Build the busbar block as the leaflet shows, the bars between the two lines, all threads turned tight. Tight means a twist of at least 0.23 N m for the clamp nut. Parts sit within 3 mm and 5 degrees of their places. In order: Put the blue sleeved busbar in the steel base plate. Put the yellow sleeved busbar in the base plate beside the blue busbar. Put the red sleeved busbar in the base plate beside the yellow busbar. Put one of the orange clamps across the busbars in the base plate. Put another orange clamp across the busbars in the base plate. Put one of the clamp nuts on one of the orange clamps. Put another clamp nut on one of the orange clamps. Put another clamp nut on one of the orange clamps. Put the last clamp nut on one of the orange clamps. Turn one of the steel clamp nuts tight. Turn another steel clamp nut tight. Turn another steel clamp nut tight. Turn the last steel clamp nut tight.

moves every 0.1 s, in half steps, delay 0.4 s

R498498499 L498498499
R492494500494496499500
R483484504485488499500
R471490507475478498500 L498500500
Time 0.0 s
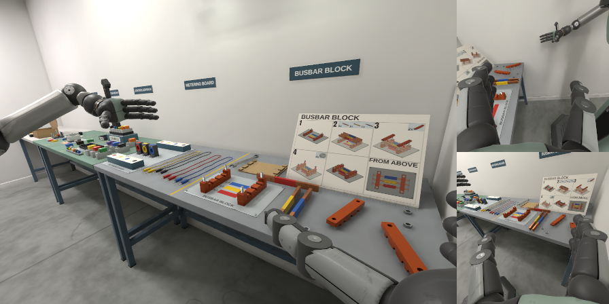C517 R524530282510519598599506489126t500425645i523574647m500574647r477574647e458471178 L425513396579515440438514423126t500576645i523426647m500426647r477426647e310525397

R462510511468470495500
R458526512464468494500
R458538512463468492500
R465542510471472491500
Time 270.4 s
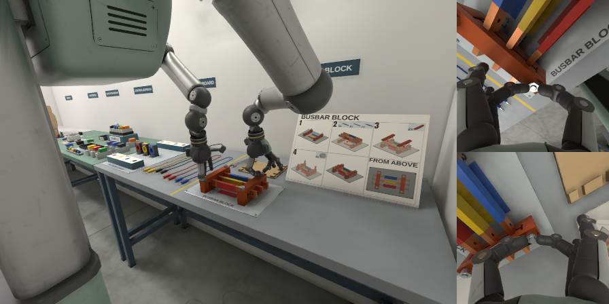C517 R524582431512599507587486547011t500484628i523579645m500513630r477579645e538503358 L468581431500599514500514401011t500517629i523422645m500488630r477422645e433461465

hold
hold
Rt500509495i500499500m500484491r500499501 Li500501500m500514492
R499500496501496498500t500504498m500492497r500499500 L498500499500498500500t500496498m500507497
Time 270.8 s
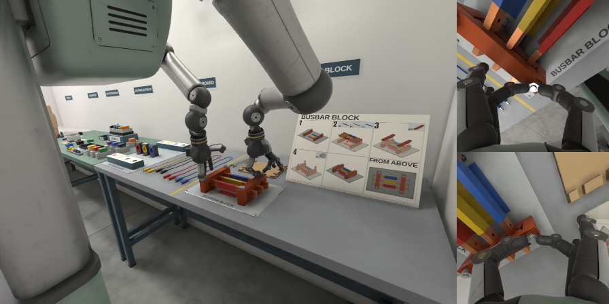C517 R524582431512599507588487546011t500484628i523579645m500512630r477579645e538503358 L468581431500599514500514401011t500517629i523422645m500488630r477422645e433461465

R501502494501494498500t500499500i500501500m500499500r500500499 L498500499502496500500t500501500i500499500m500501500
R501502494500490500500i500501500m500501500r500501500 L498500499500488500500i500499500m500499500
R501502494500486500500t500499500r500501500 L498500499500478500500t500501500
R500502498498474500500t500498500m500501500e517482502 L500500498498452500500t500501500m500498500
R498500500499462502500t500498500m500502500e529466509 L500500498496428499500t500502500i500499499m500497500r500498499
R498498500499456502500t500494500i500503499m500506500r500503498e531462509 L498500499495414497500t500506500i500496498m500493500r500495498
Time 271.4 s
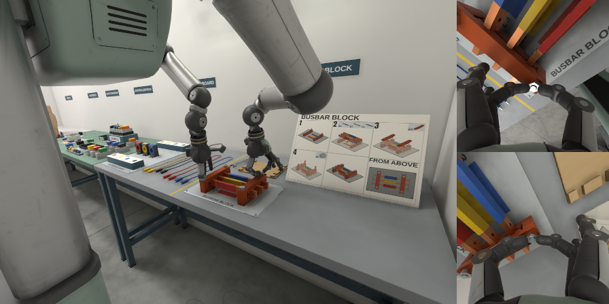C517 R524582431512599508586486548012t500483628i523579645m500513630r477578645e539503357 L468581431500599514503514401012t500517629i523421645m500488630r477422645e433461465

R498498499497454503500t500493500i500512493m500508500r500513493e527464508 L498500500497410497500t500507500i500487493m500493500r500488494
R498496500497452503500t500493501i500513492m500506501r500514492e521466511 L498500499497404497500i500486492r500486492
R500496500497452503500t500494501i500517488m500503501r500513492 L498498499497404497500t500501500i500487492m500498500r500486492
R500498498497452503500t500499501i500514490r500510492 L497498497499406496500i500488491r500488492
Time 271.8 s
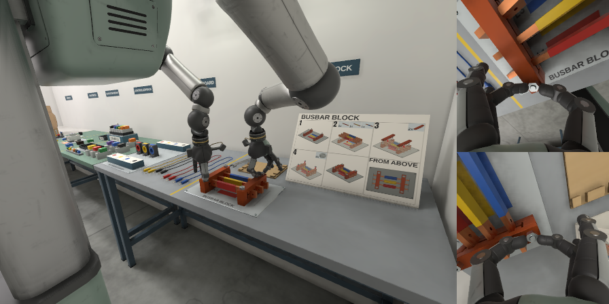C517 R524582430509599509575487565015t500482628i523579645m500515630r477579645e544498357 L468581431495599511543512410016t500519629i523421644m500485630r477422644e430465466

R498500499496452501500t500502500i500510492m500499500r500510492 L498500499499404496500i500490493r500490492
R498500499496454501500i500506495m500499500 L500500498501406494500i500493494r500494495
R498500500496454501500t500503501r500505496 L498502499501408496500i500496497
R498500500496458501500t500502501 L498502499501418496500
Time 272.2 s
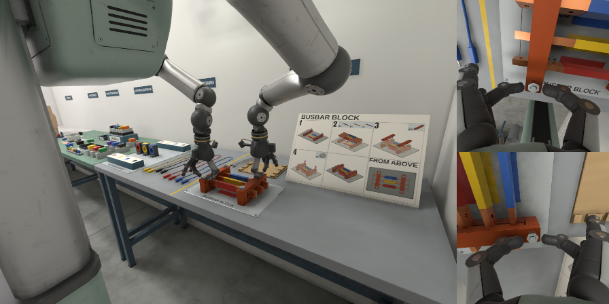C517 R524582430504600508547491588028t500475629i523594636m500521631r477593637e547492358 L467581431492600503591509460027t500524628i523407636m500479630r477406636e424471467

R498500499496466501500 L500502498501434496500t500499501i500499499r500497497
R500500498498482500500 L500500498501460498500
R500500498500494500500
Lr500497497
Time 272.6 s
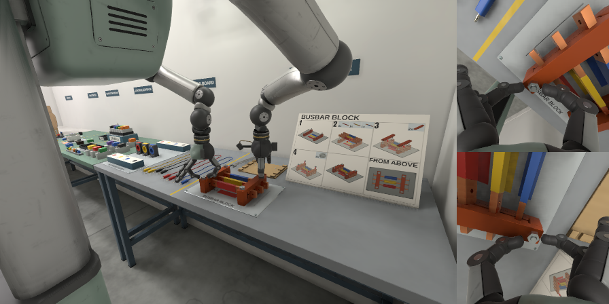C517 R524582431501600506514494599025t500477629i523602630m500520631r477602630e547490361 L467582430494600498596506528026t500523628i523398630m500479630r477400631e417476468

hold
Li500497498
Lt500501501
Li500496496
